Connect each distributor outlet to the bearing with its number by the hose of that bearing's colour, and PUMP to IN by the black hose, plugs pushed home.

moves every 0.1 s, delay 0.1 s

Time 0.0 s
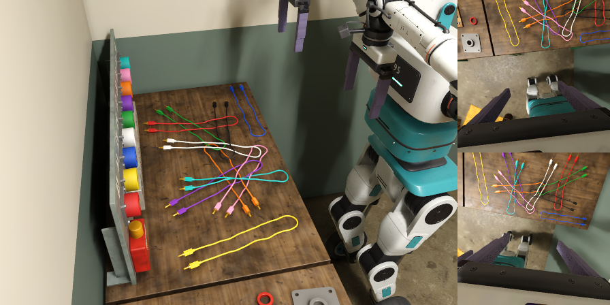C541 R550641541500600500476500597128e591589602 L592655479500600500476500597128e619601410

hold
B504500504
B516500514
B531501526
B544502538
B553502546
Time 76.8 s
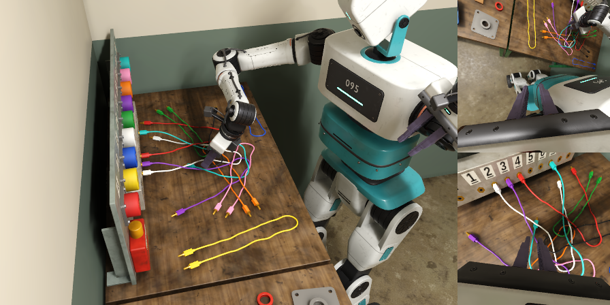C541 R487726496458588522546500589020e503668557 L608656434477591534453459578029e668640372

R509515494501502501500e498495487
R504515498e499496494
R502511499e499496498
R500505500
R500501500500500500500
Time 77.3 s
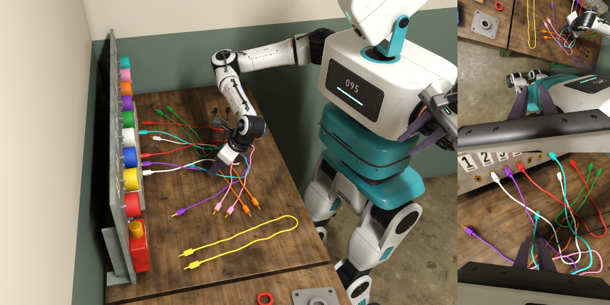C541 R490732493457587525549500587020e502666550 L608656434477591534453459578029e668640372

hold
R500500500500500500480
hold
hold
hold
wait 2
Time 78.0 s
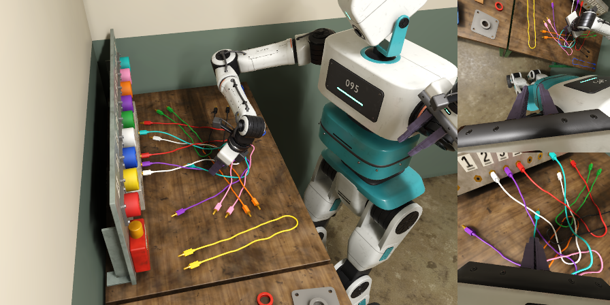C541 R490732493457587525549500587002e502666550 L608656434477591534453459578029e668640372

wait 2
R502494499e498491498
R505486497e496481496
R510474494e495469491
R513466491500498500500e496459486
R510466489500490500500e498456492 Le500500500
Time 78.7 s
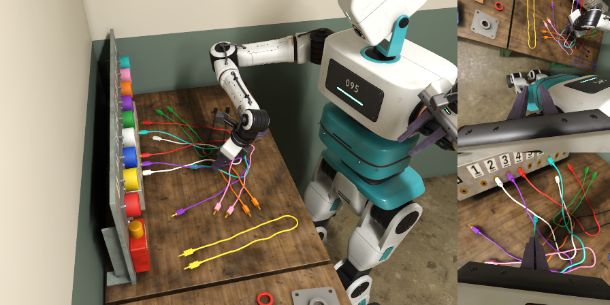C541 R494722491456587524547500588001e500653546 L608656434477591534453459578029e668640372

R504472489500482500500e500464502
R498482490500476499500
R492491491500472499500
R489499491500471500500
R488506492500473500500
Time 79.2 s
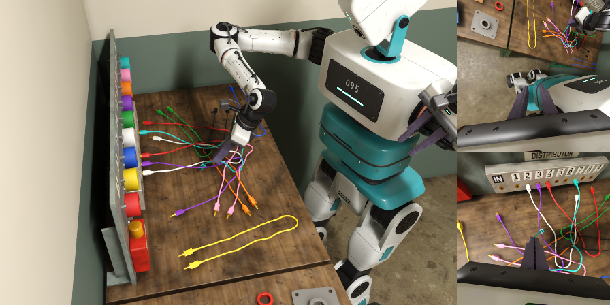C541 R492713486450587502504500600001e500643554 L608656434477591534453459578029e668640372

R489521493500481500500
R491535496500489500500
R498540499
R504537501
R506527501
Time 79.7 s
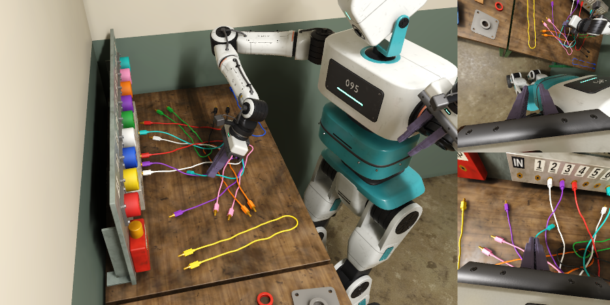C541 R489728484451587493485499599001e501650558 L608656434477591534453459578029e668640372

R504516501
R502507500
hold
hold
hold
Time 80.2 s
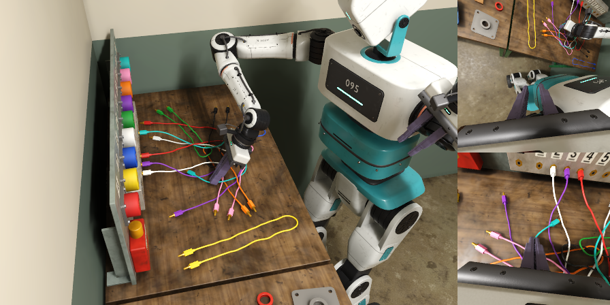C541 R491734484451587493485500599001e501655557 L608656434477591534453459578029e668640372

R500500500
R500500499500502500500
R499499497500506500500
R497499495500512500500
R496499492500520500500
R495499489500525500500
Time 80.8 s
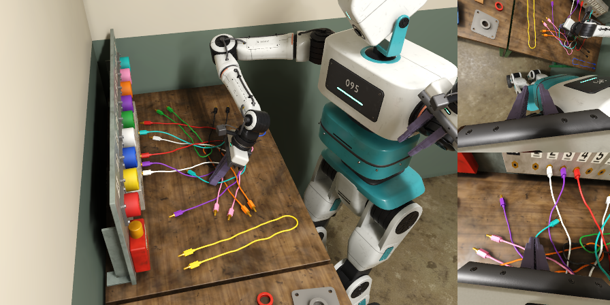C541 R490734483450587498495500600001e500656553 L608656434477591534453459578029e668640372

R495499488500526500500e502505463
R495499488500527501500e504504463
R496499488500527501500e506506465
R497501488500525500500e507507469
R497502489499523500500
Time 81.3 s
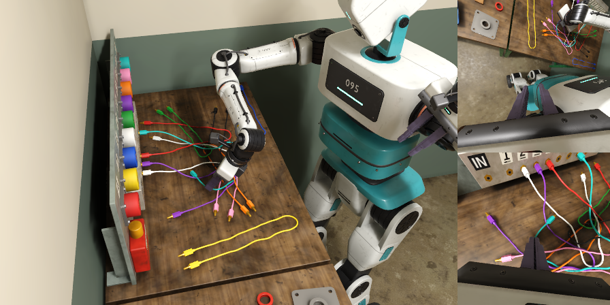C541 R487734477455587522543500590001e502659534 L608656434477591534453460578029e668640372

R497502491499519501500
R498501494500513501500
R499501497500507500523
hold
hold
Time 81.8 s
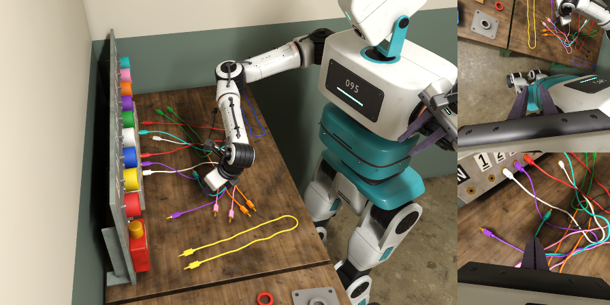C541 R486734473464587534568500573001e505662523 L608656434477591534453459578029e668640372

hold
hold
hold
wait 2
R499494501500500500504
R498487503500501500500
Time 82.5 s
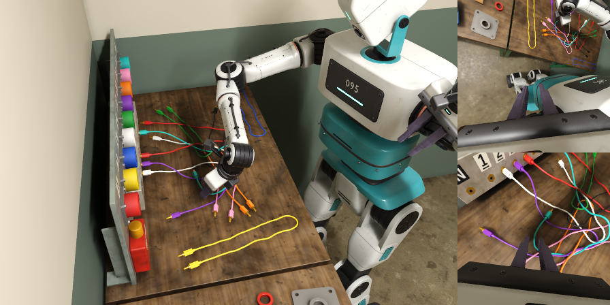C541 R486734473464587534568500573024e505662524 L608656434477591534453459578029e668640372

R495481510500504500500
R491478518500507500500e494483511
R487481525500510500500e493478515
R484486529500512500500e493477519
R485492530501512499500e495482519 Le499500500
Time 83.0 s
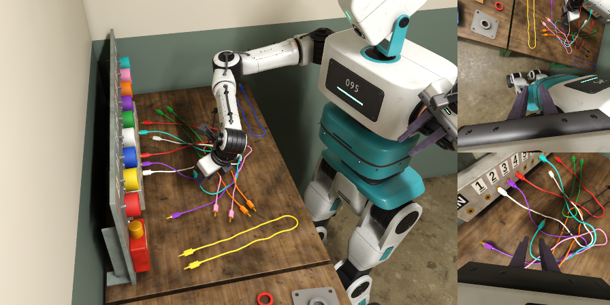C541 R482725480467587537575500566028e503655529 L608656434477591534453459578029e668640372

R486495527501511499500e496489517
R491500519500508500500e498498511
R495505511
R498503504500501500500
hold
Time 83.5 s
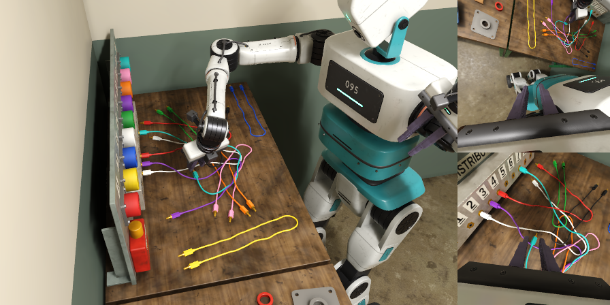C541 R476723492474587542585500553028e501651537 L608656434477591534453459578029e668641372

hold
hold
hold
R499500502499506500496
R499502505498512499500
R499507508498515499500
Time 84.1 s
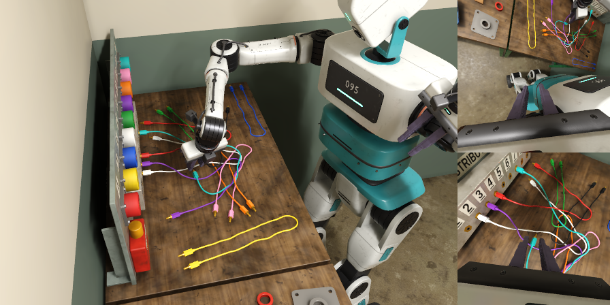C541 R476724493477587543588500548027e501651537 L608656434477591534453459578029e668641372

R499512508498515499500
R499517505498510499500
R500520501
R501520499
R501518498
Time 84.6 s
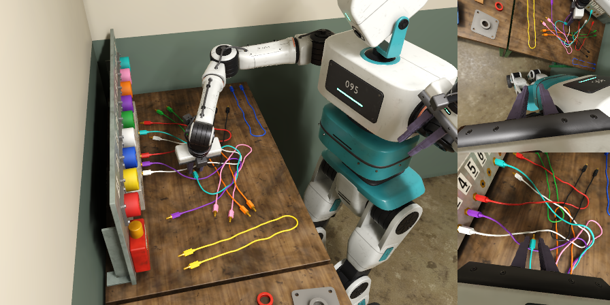C541 R476732495486589544595499531024e501656538 L608656434477591534453459578029e668641372

R501512496
R501505495
R501501496
hold
hold
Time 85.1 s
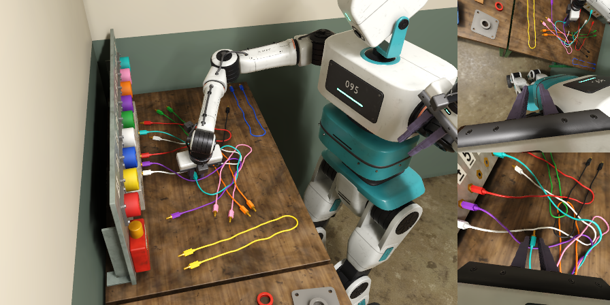C541 R476736494486589544595500532024e501659536 L608656434477591534453459578029e668641372

R501501500500500500476
hold
hold
R500500500
hold
hold
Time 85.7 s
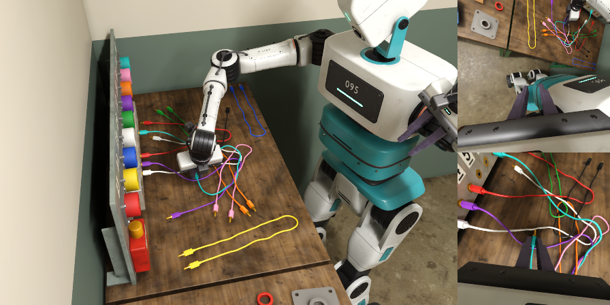C541 R476736494486589544595500532014e501659536 L608656434477591534453459578029e668641372

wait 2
R500489500e499490499
R500475500
R499457501
R497447507500499500500e497466511 Le499500500
R488452525500494500500e497464527
